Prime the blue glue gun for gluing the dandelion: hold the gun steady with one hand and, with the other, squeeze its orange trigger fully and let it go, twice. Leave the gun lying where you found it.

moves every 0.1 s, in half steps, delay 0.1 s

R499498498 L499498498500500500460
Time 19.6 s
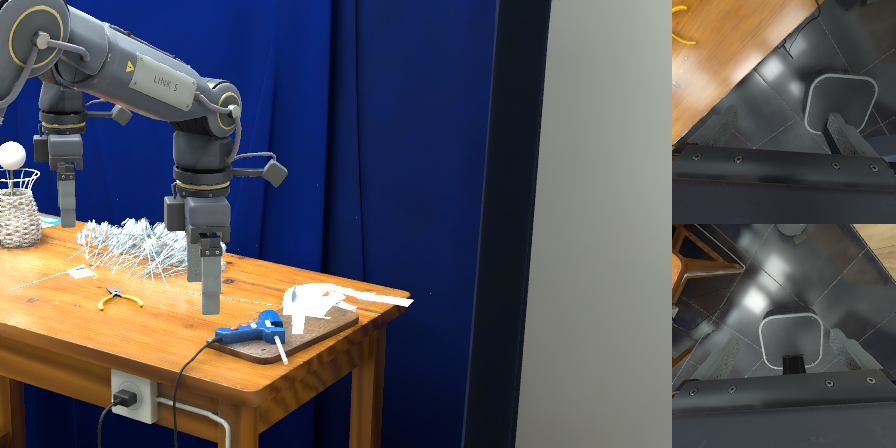C516 R466617570500600500526500403110e427528509 L404618661500600500526500404110e353521615

L510508502502500495460
L529522507503500488460
L549540514505502481460
L567554519506502473460
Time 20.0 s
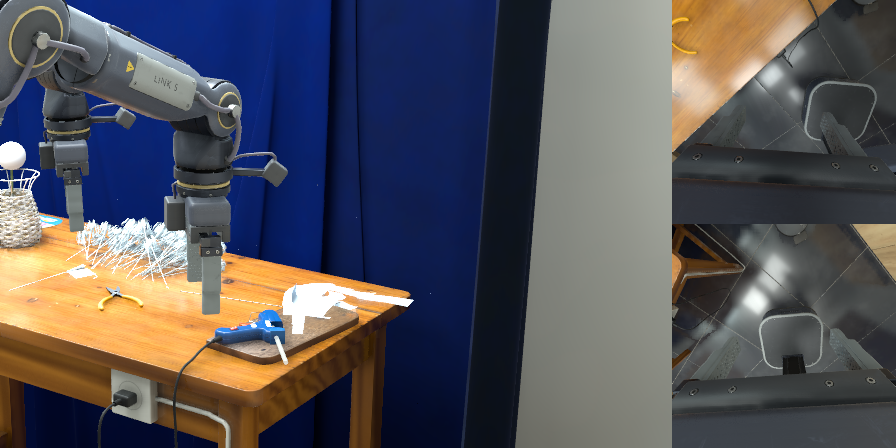C516 R466616570500600500526500403110e427528509 L407620662504600501526500403091e354522616

R498500496 L577564523508500468467
L581566526509500466500
L583564525511502465500
L584564523510502463500
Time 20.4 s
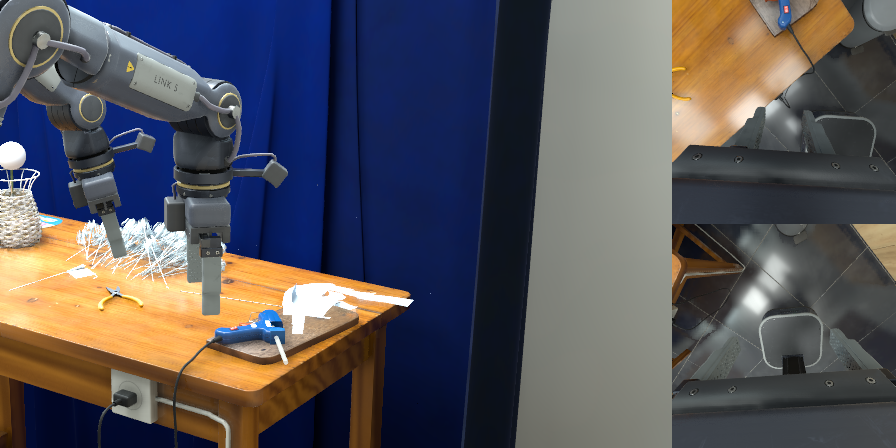C516 R466617570500600500526500403110e427528509 L425635667528596506525499403044e363525625

L581564522508500464500
L580566524509500466500
L580566524511502465500
L577562521509502466500
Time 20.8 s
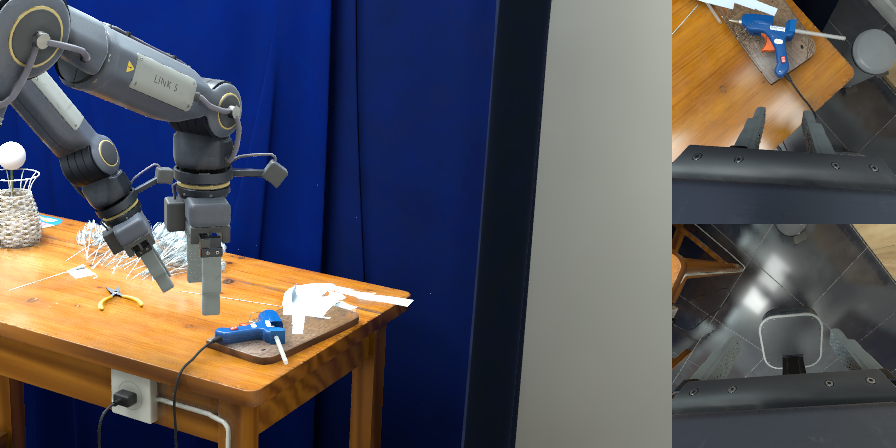C516 R466617570500600500526500403110e427528509 L443650673551585512524499403044e371535641

L567552519509500470500
L554538514507500475500
L534522507506500482500
hold
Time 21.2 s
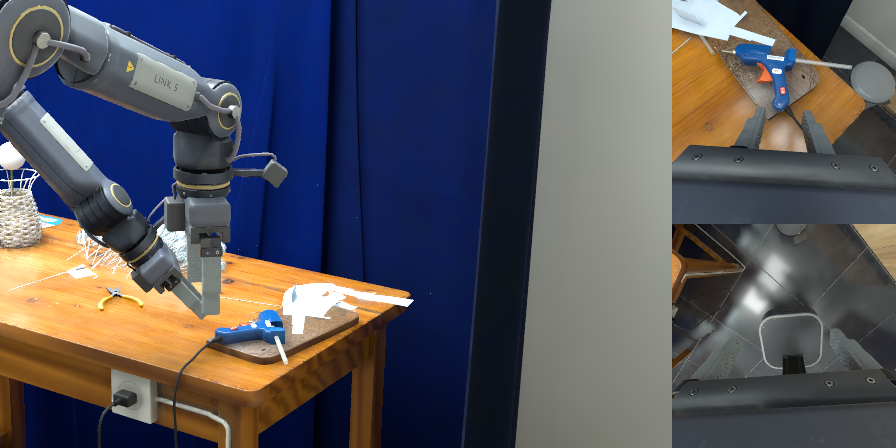C516 R466617570500600500526500403110e427528509 L455660676565575515523500403044e366557660

hold
hold
hold
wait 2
L498496496
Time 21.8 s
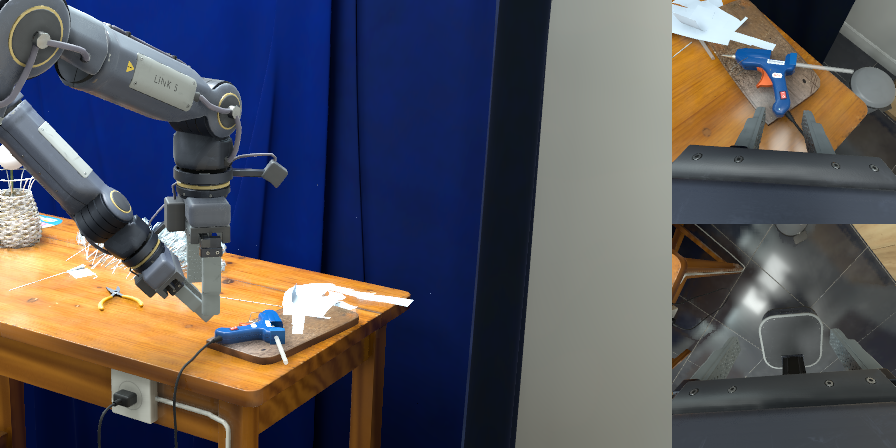C516 R466617570500600500526500403110e427528509 L457661677568572516523500403044e364561663

hold
hold
hold
L512516503
L525532509
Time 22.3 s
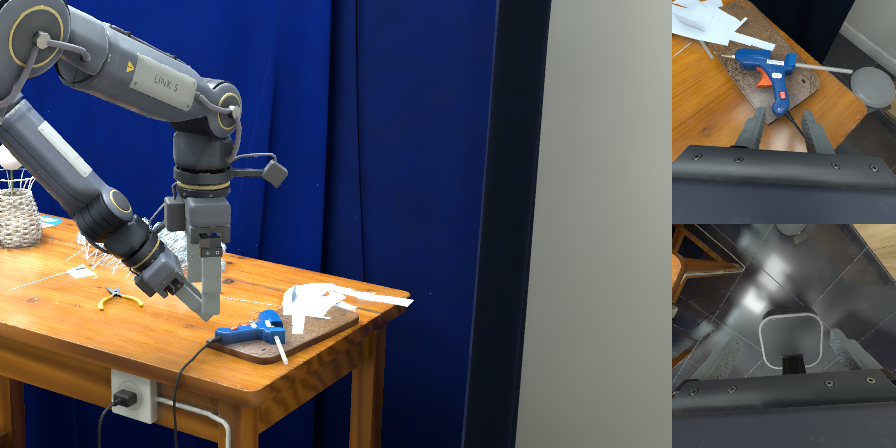C516 R466617570500600500526500403110e427528509 L457661677568572516523500403044e364561663

L535542511
L534538509
L528532505
L521522504
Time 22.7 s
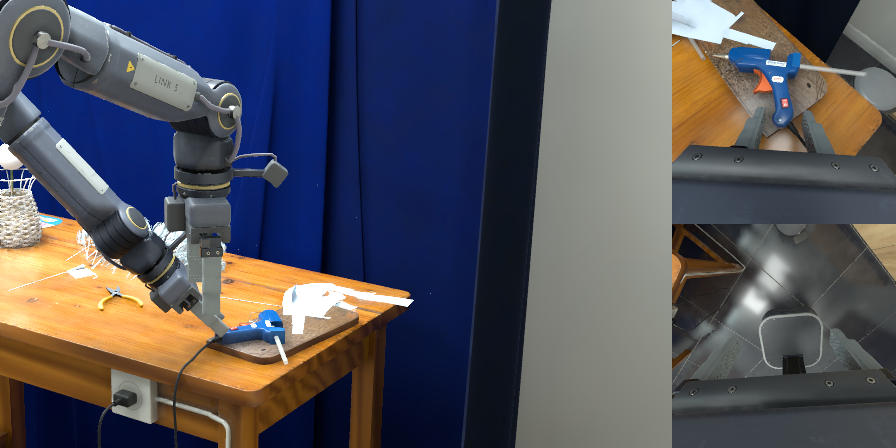C516 R466617570500600500526500403110e427528509 L463669679568572516523500403044e371569666

L510510502
hold
hold
L499496498500500500460
L499498498500500500460
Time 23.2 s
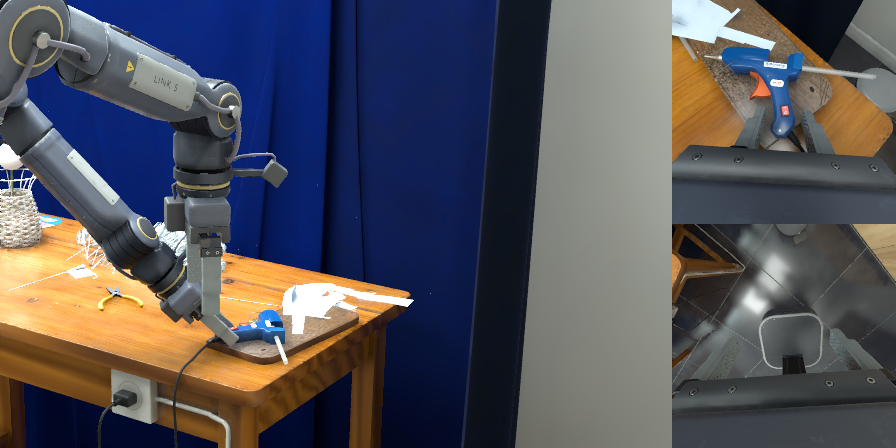C516 R466617570500600500526500403110e427528509 L466673680568572516523500403044e374572667

L499498498500500500460
hold
L499498498500500500470
hold
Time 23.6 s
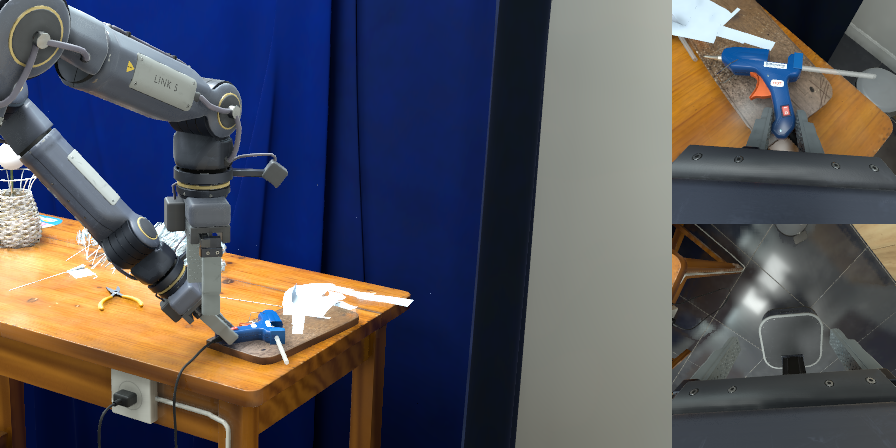C516 R466617570500600500526500403110e427528509 L466673680568572516523500403027e374572667

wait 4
R494506518501506502460 L493476490
R492516538503512501460 L489456479500502500500
R488526559503516503460 L482450453502514495500
R486532574504520505500 L473458431503528492500
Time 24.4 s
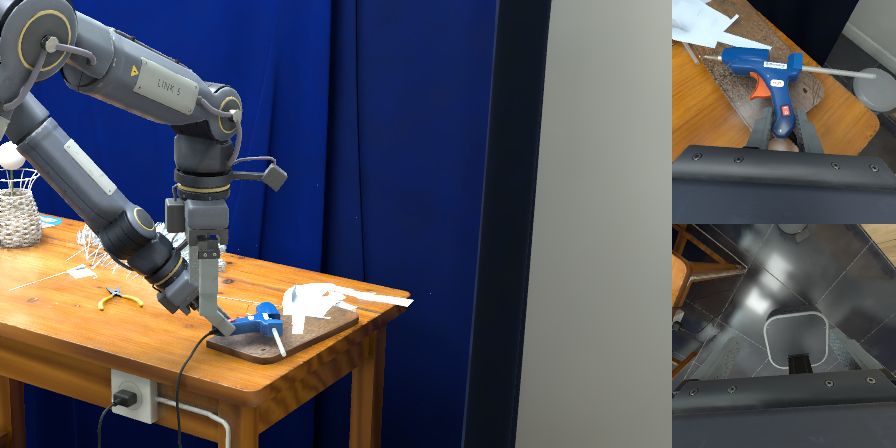C516 R465619576499600501521501402110e427529513 L465667677568572515521500402027e373568665

R484538583504524505500 L468470425505534491500
R485540587504524505500 L470480426504536489500
R487540586504524505472 L472488429502538490500
R486540584504524505500 L473492433502538490500
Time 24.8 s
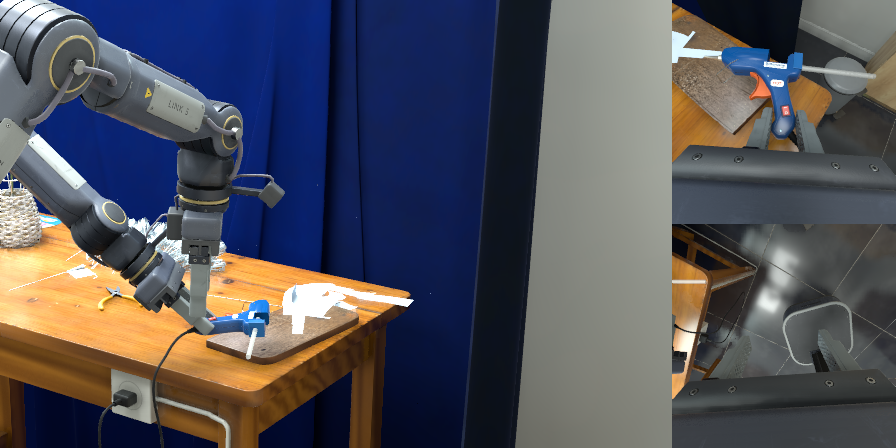C516 R462627594495600503504503400074e430537527 L459662661574567499497502400027e360568666

R486542584504526505500 L472494429504538489500
R486542584504526505500 L470498430504536489500
R484544585505524507500 L469498428505534491500
R485546582505524507500 L468500426503534492500
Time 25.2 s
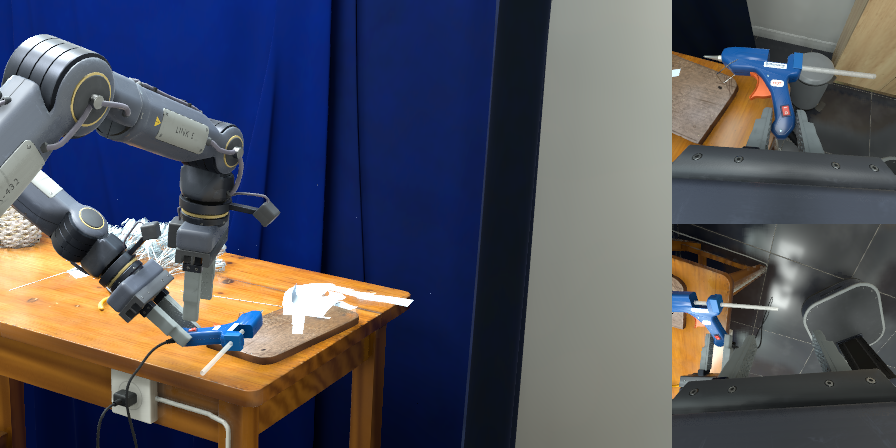C516 R460637613492599506484505401068e431549542 L453662647575563480470506405027e348576668

R486548578506524504500 L471500432501528493500
R487546571505522502500 L475500447502520495500
R489542555503518503500 L486500467501512497500
R492536536503514503500 L494500487
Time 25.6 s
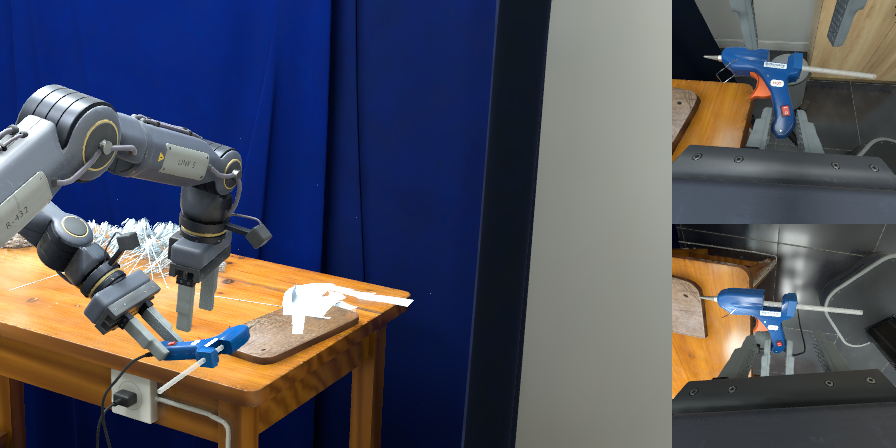C516 R457647629490599511468507405068e430564554 L447662634573560467453510412027e343581668

R494522518503508501500
hold
hold
hold
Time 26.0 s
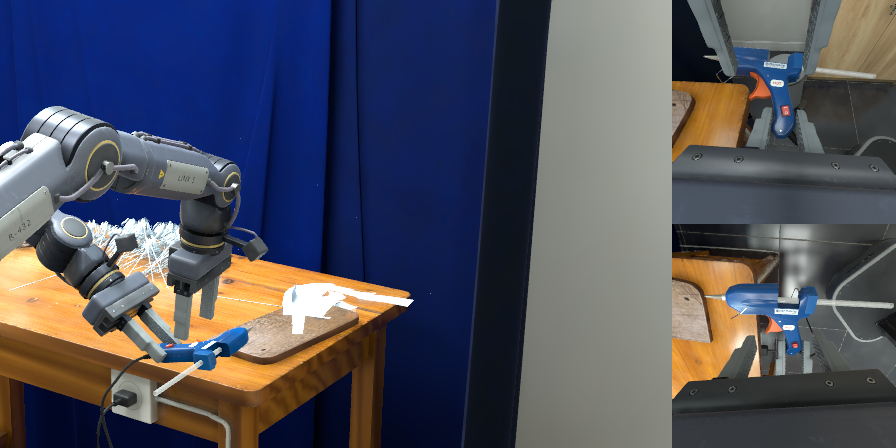C516 R456651633490599512463507407068e430570558 L447662634573560467452509413027e343581668

hold
L499496498501500497500
R498496496
R498496494
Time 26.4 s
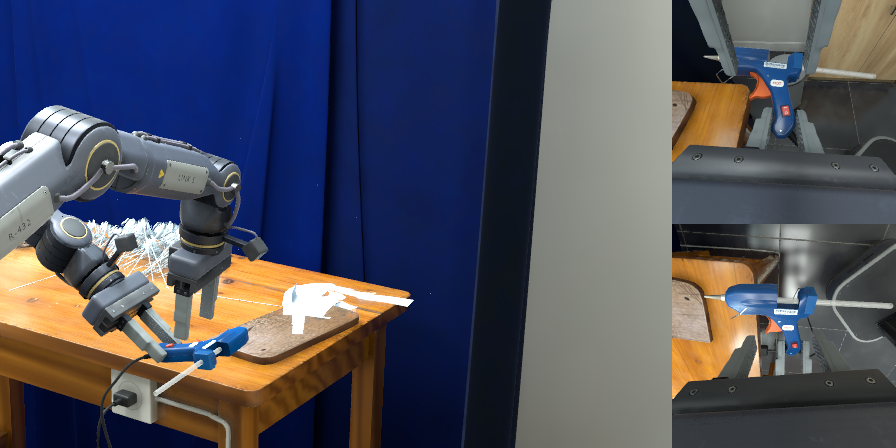C516 R456651633490599512463507407068e430570558 L447662634573560467452510413027e342581668

hold
L499498498
hold
hold
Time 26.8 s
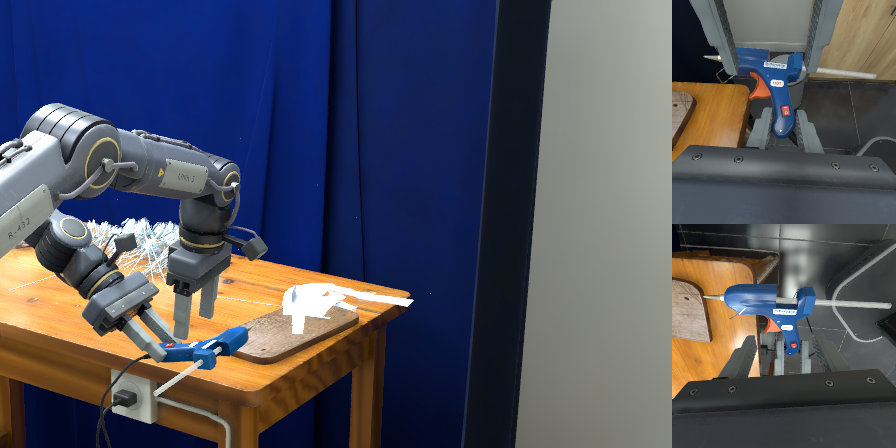C516 R456651633490599512463508407068e430570558 L447662634573560467452510413027e342582668

hold
hold
R498514501
R497530503
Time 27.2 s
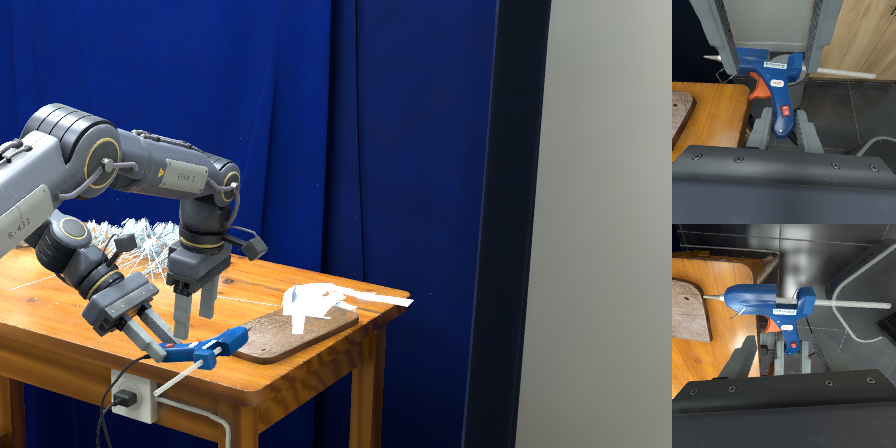C516 R456651633490599512463508407068e430570558 L447662634573560467452510413027e342582668

R495540504500498500500
R494538502
R494532501
R495524498
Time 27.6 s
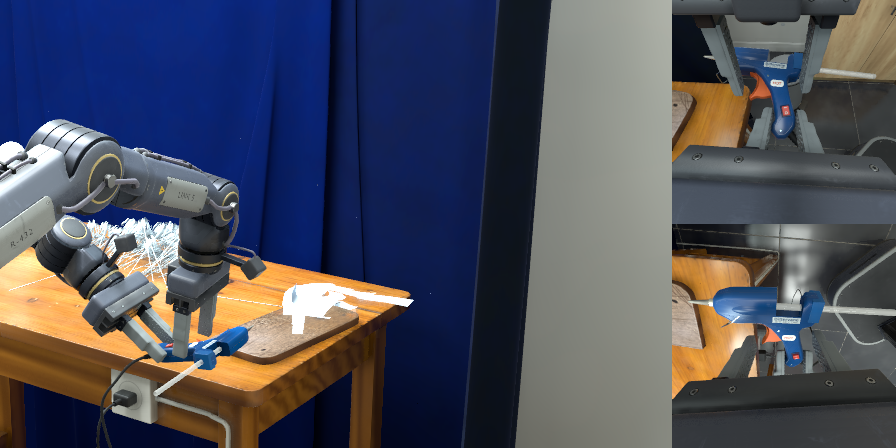C516 R455658634489599512464507407068e430575560 L447662634573560467452510413027e342582668

R493512490 L504496509
R491504478 L506496519
L504496515
R494500485498500501460 L504498514
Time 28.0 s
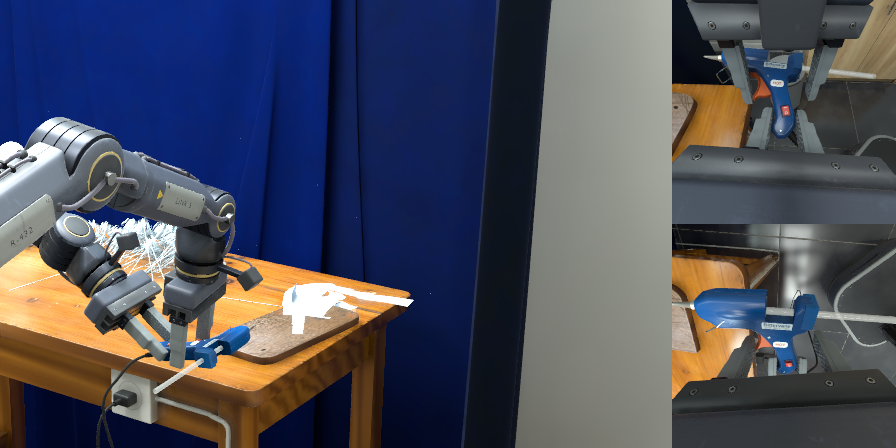C516 R454662633490599513464509407070e430574559 L448662635572559464450509414027e342582668

R494500487498500501460
R494498487498498501460
R493498490496498502500
R493500488496498502460
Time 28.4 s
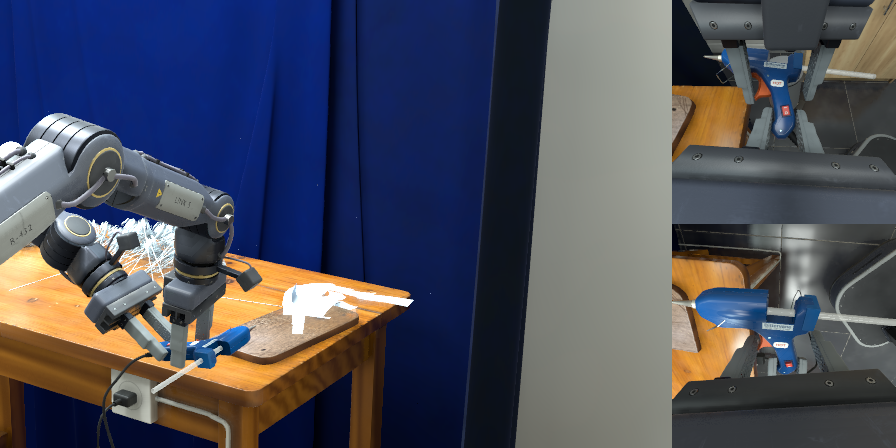C516 R455662633491599514464510407058e430573559 L447662634572559463449509415027e342583669

R491502484494498502460
R490500482494498502490
R491500484494498502490
R491500484494498502490
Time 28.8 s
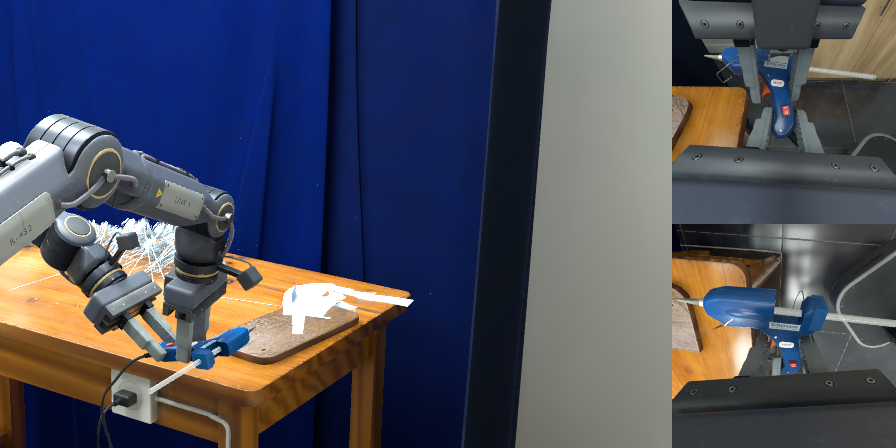C516 R455662633491599514464510407037e430573559 L447662634571559462448509415027e342583669

R491502484495498504490
hold
hold
R491500484494498502500
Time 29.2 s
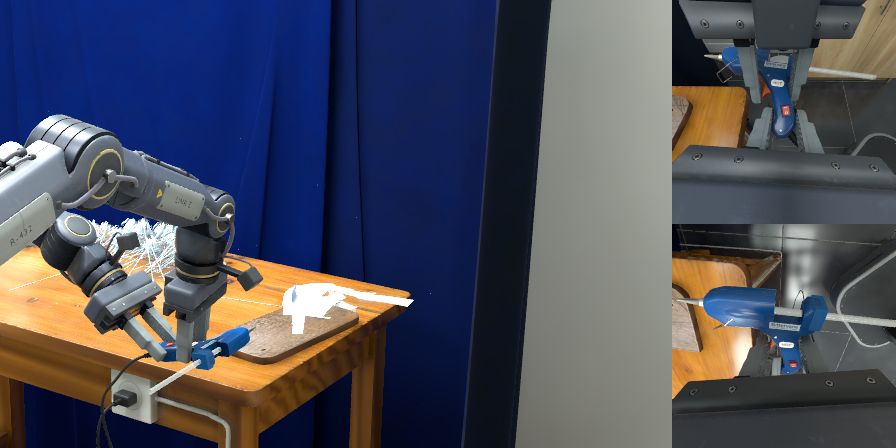C516 R455662633491599514464510407037e430573559 L447662634571559462448509415027e342583669

hold
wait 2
R496500495494498502525 L502500510
R498500505494498502531 L498500501
R497498503 L498498494
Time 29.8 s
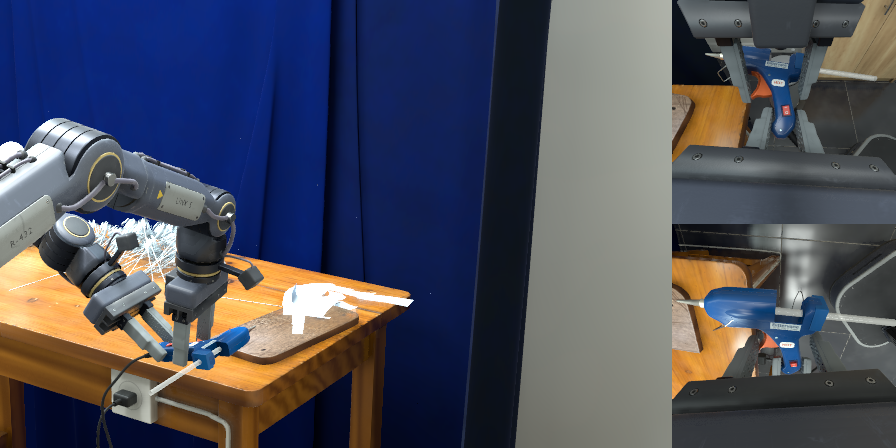C516 R455662634490599513464508407068e430574559 L447662635573559465451510413028e342583669

L497496493
R494498487 L501496508
R491502478 L506496519
R492500482 L506496515
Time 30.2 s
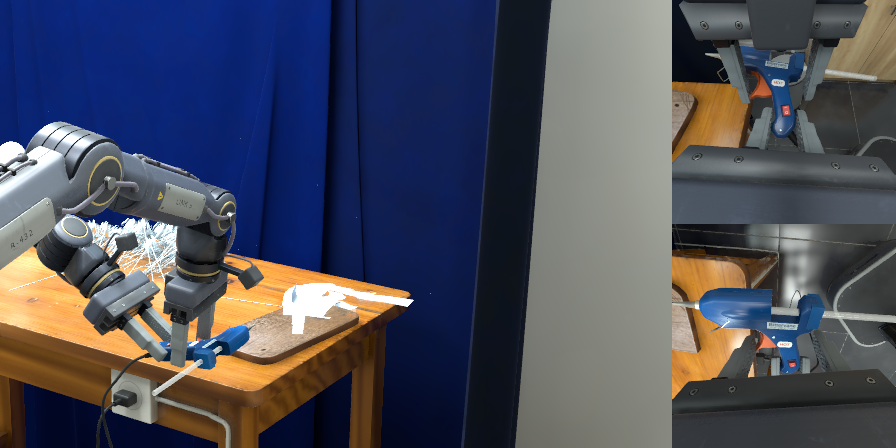C516 R455662633490599512464508407069e430575560 L447662635573559466451510413028e342582668

R494500485498500501460
R495500489498500501460
R493500490498500501460
hold
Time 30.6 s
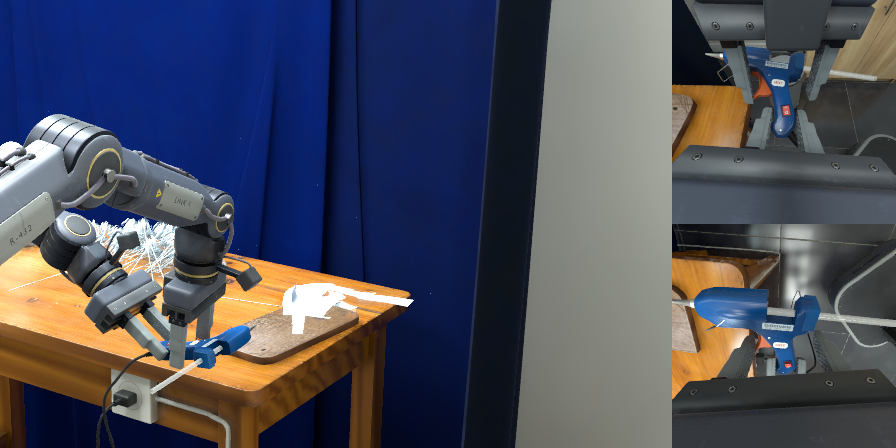C516 R454662632491599513464509407070e430573559 L448662635572559464450509414028e342582668

hold
R493500488497498503460
R491502484495498504460
R491500484494498502490 L507500521
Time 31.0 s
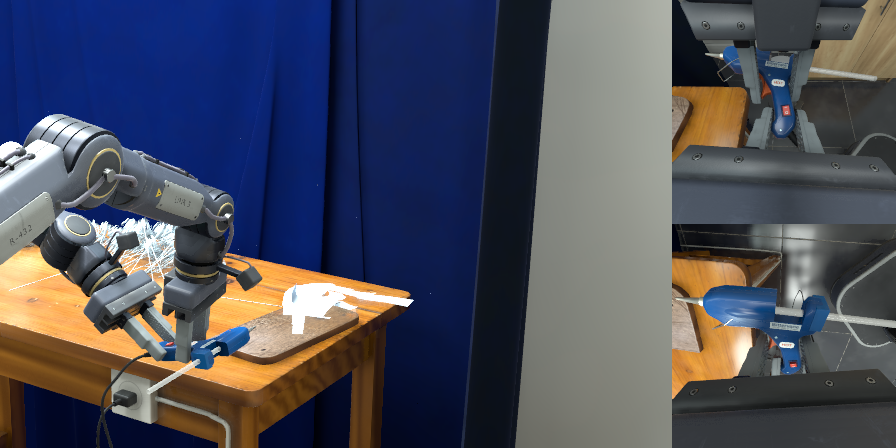C516 R455662633491599514463510407038e430573559 L447662634571559462448509415028e342583669

R491500484494498502490
R491500484494498502490
hold
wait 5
R496500495495498504525 L502500510
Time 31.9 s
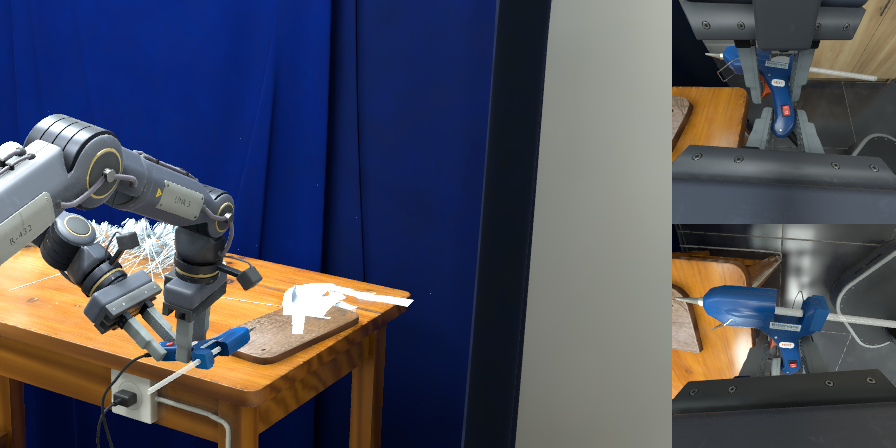C516 R455662633491599514463510407037e430573559 L447662634572559462448509415028e342583669

R500500504495498504531 L498502501
R500498504496500502500 L497500497
hold
hold
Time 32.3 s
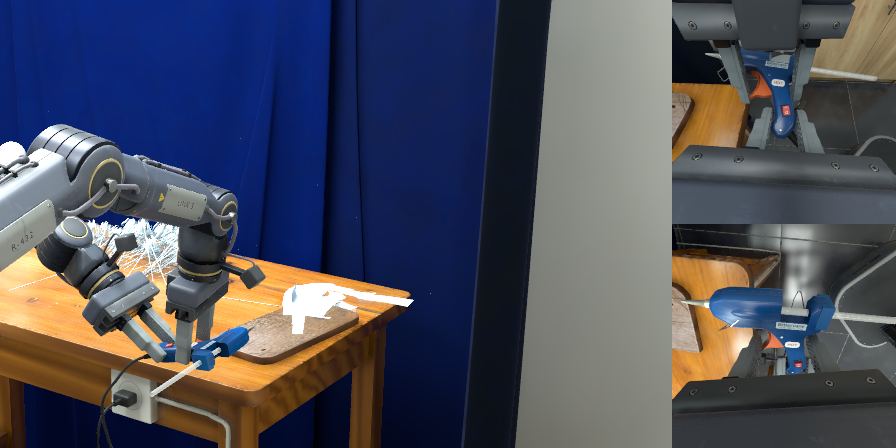C516 R455662634490599512465508407060e430576560 L447662634573560467452510413028e342582668

R499498498
hold
R498494496
R501468493
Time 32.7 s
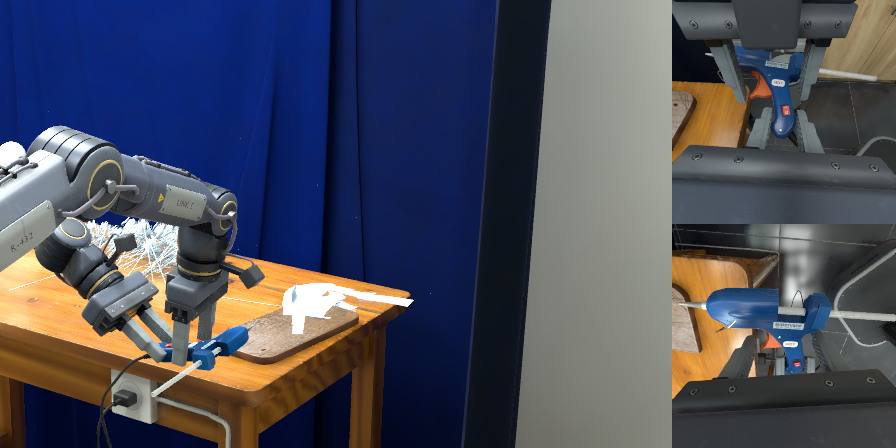C516 R455662634490599512464507407068e430577560 L447662634573560467452510413028e342582668

R503438488
R507414480
R507402471 L500498500500498500500
R506402463 L509496516498494501500
